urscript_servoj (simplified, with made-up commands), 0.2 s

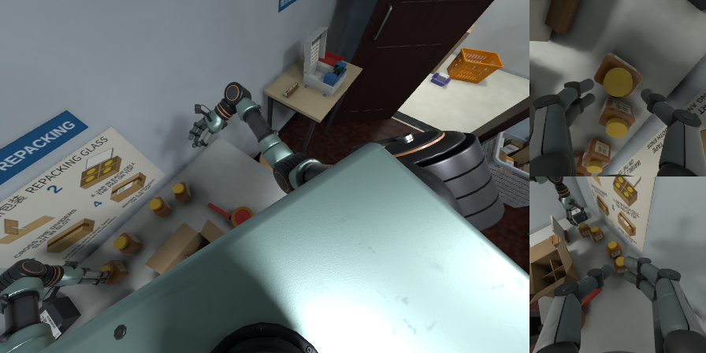R joints 29 -1 76 53 -91 23, 594 -36 360, 12 81 -57, 97 -21 -10, 16, tips 0 -17 145, 12 16 147, -12 16 147. L joints 10 36 61 37 -76 -153, 427 535 127, 0 0 -100, 72 70 -1, 66, tips 0 42 146, 12 -41 147, -12 -41 147. Torso joints 922. Base. Camera 105 -32 902, 37 -24 -90, -54 -84 0
right: servoj([0.5000, -0.0221, 1.3219, 0.9327, -1.5898, 0.4086])
right: rq_move(223)
right: set_thumb([0.000, -0.017, 0.145])
right: set_index([0.012, 0.016, 0.147])
right: set_middle([-0.012, 0.016, 0.147])
left: servoj([0.1732, 0.6330, 1.0563, 0.6466, -1.3307, -2.6772])
left: rq_move(122)
left: set_thumb([0.000, 0.042, 0.146])
left: set_index([0.012, -0.041, 0.147])
left: set_middle([-0.012, -0.041, 0.147])
set_torso([0.922])
set_base([0.000, 0.000, 0.0000])

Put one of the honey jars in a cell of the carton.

left: servoj([0.2144, 0.5923, 0.9452, 0.6102, -1.2667, -2.7225])
left: rq_move(124)
left: set_thumb([0.000, 0.040, 0.146])
left: set_index([0.012, -0.039, 0.147])
left: set_middle([-0.012, -0.039, 0.147])
set_base([0.000, 0.000, -0.0001])
